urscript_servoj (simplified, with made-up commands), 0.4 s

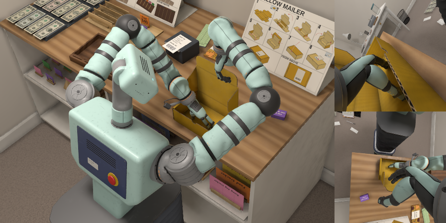R joints 116 48 -65 90 155 -136 -15, 509 -111 1097, 51 -46 -73, -52 51 -68, 51, tips 12 7 104, 17 71 105, 3 71 105. L joints 124 38 -131 113 -13 -6 105, 453 3 812, 21 -1 -98, 0 100 -1, 81, tips 11 7 104, 16 -87 105, 3 -85 104. Torso joints 171. Base. Camera -508 -832 2230, 47 50 -72, 67 -74 -8
right: servoj([2.0190, 0.8442, -1.1325, 1.5777, 2.7030, -2.3812, -0.2650])
right: rq_move(92)
right: set_thumb([0.012, 0.007, 0.104])
right: set_index([0.017, 0.071, 0.105])
right: set_middle([0.003, 0.071, 0.105])
left: servoj([2.1726, 0.6706, -2.2813, 1.9668, -0.2256, -0.1021, 1.8323])
left: rq_move(0)
left: set_thumb([0.011, 0.007, 0.104])
left: set_index([0.016, -0.087, 0.105])
left: set_middle([0.003, -0.085, 0.104])
set_torso([0.171])
set_base([0.000, 0.000, 0.0000])

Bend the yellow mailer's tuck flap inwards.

right: servoj([2.0395, 0.7654, -1.1432, 1.6383, 2.5235, -2.3827, -0.4113])
right: rq_move(85)
right: set_thumb([0.012, 0.006, 0.104])
right: set_index([0.017, 0.073, 0.105])
right: set_middle([0.003, 0.072, 0.105])
left: servoj([2.1509, 0.6589, -2.2835, 1.9491, -0.2316, -0.0988, 1.8268])
left: rq_move(10)
left: set_thumb([0.013, 0.005, 0.105])
left: set_index([0.017, -0.085, 0.106])
left: set_middle([0.004, -0.085, 0.105])
set_base([0.000, 0.000, 0.0001])
